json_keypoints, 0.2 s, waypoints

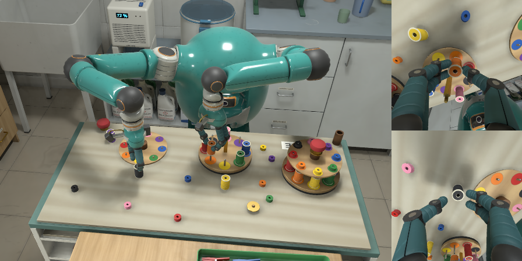R 493 -304 76, 0 0 -100, -96 -29 0, 34, tips 0 -26 145, 12 25 147, -12 25 146. L 443 -78 104, 0 0 -100, -61 -79 0, 19, tips 0 17 145, 12 -17 146, -12 -20 146. Base. Camera 1326 -158 920, -76 3 -65, 3 100 1
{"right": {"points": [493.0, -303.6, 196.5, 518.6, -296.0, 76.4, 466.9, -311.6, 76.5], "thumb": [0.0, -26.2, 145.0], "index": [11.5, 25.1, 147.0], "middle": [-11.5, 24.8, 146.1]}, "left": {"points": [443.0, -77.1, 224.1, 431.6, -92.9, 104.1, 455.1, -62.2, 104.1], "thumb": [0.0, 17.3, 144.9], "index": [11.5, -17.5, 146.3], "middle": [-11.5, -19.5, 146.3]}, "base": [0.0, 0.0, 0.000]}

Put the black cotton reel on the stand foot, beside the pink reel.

{"right": {"points": [492.9, -303.4, 194.5, 518.7, -296.0, 74.4, 466.8, -311.6, 74.5], "thumb": [0.0, -26.3, 145.0], "index": [11.5, 25.0, 147.0], "middle": [-11.5, 24.9, 146.0]}, "left": {"points": [445.2, -77.0, 218.1, 438.1, -87.0, 98.2, 452.5, -68.1, 98.1], "thumb": [0.0, 9.3, 141.9], "index": [11.5, -12.0, 144.0], "middle": [-11.5, -12.3, 143.9]}, "base": [0.0, -0.2, 0.001]}
